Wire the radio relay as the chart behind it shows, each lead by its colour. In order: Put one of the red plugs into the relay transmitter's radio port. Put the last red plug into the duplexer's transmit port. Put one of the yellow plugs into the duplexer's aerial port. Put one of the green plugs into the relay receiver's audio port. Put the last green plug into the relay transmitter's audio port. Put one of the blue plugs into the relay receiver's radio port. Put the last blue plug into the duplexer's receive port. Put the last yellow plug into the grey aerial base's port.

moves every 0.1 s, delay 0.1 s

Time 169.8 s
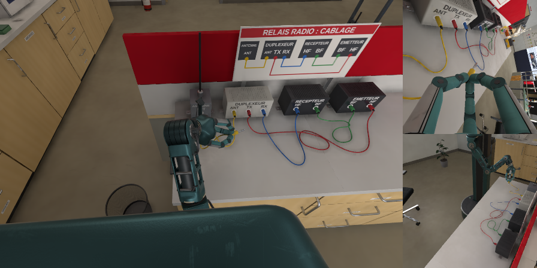C552 R519629358577553537561458433004t500488653i507504650m490506653e499636279 E586552

R473504518500471500500
R473506518500471500500
R475509518500471500500
R478512519500472499500
R481517520500471499500
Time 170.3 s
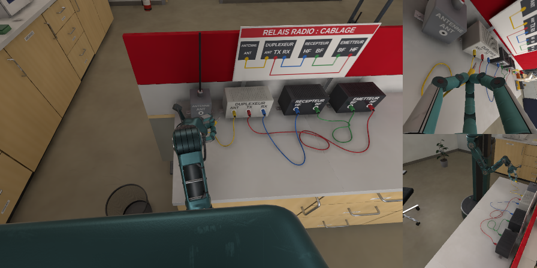C552 R504633369548552571586457473004t500488653i507504650m490506653e502638275 E586552

R487523518500471500500
R493527516500472500500t500505498i499499499m506497497
R498526513500475500500
R500523510500478500500
R500516507501484500500t500504498
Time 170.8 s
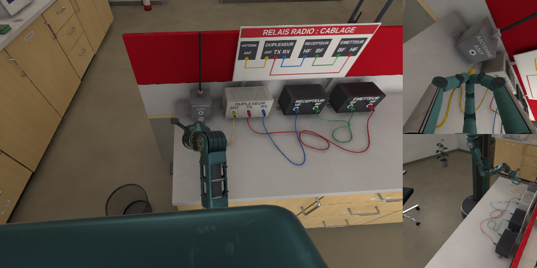C552 R499645378511552585589456515003t500489653i506504650m490506653e510639273 E586552

R500510505501490500500m505497497
R500505502
hold
R500500499499500500500
hold
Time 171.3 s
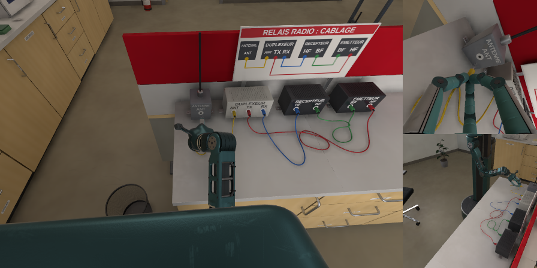C552 R499648379503551586587456523003t500489653i506504650m490506653e512639274 E586552

hold
hold
R499500504501500500500
R498500508502501500500
R498500510502501500500
R499500511502501500500
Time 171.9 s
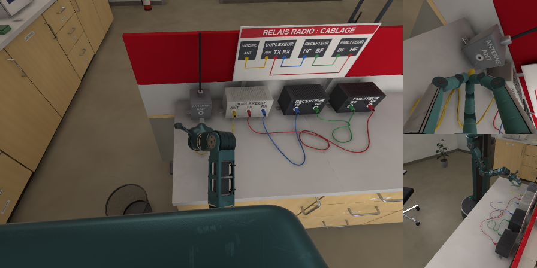C552 R499648381504550586587456522003t500489653i506504650m490506653e511639275 E586552

R500499510
R500500507
R500500506
R499500505
R499499505
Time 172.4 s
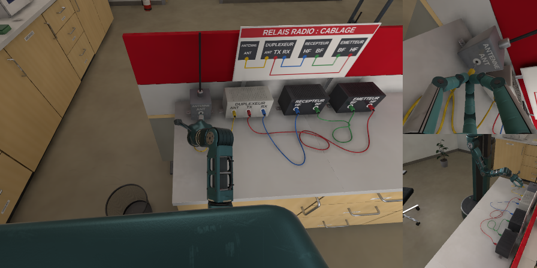C552 R499648386504549587587456521003t500489653i506504650m490506653e511637278 E586552

R500500505
R500500504
R500500503
R500499502
hold
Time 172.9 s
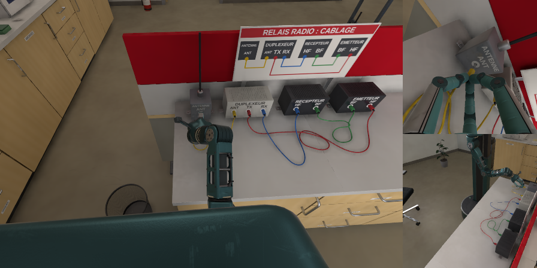C552 R499648388504549587587456521003t500489653i506504650m490506653e511636280 E586552

R500500500
hold
R500500500
R500500503
R500500506
R499499508
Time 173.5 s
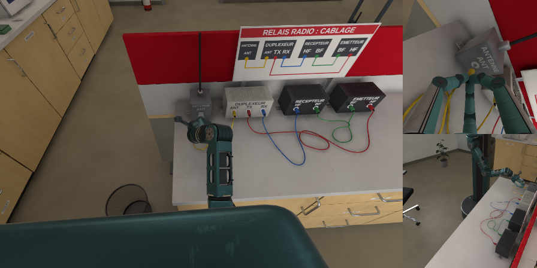C552 R499648389504549587587456521003t500489652i506504650m490506652e511636281 E586552

R499499510
R500499512
R500500512
R500499512m506496497
R500499514t500504498i499499500m507496497
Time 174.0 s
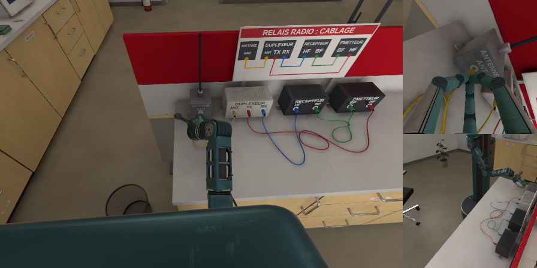C552 R498648393504550587587456521003t500489652i506504650m490506652e511634285 E586552

R500499516t500505499
R499500515
R499500511t500505498i498499499
hold
hold
